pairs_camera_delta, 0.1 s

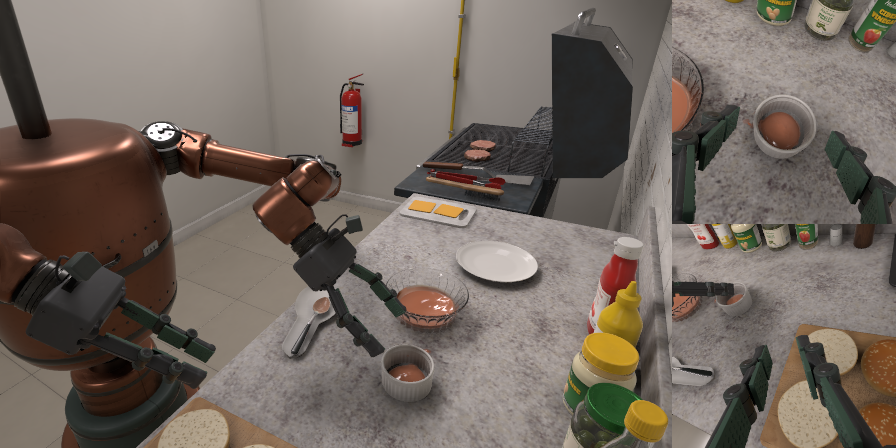R -187 177 558, 80 53 28, -1 47 -88, 31. L 84 173 728, 66 75 2, -45 41 -79, 98. Camera 1506, -3 -89 -46

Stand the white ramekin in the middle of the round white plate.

R: position x=-15 y=-4 z=-28 rotation rx=-0.2 ry=+9.6 rz=+6.5 | L: position x=-1 y=+5 z=-3 rotation rx=+0.2 ry=+1.0 rz=+0.0 grip=+18
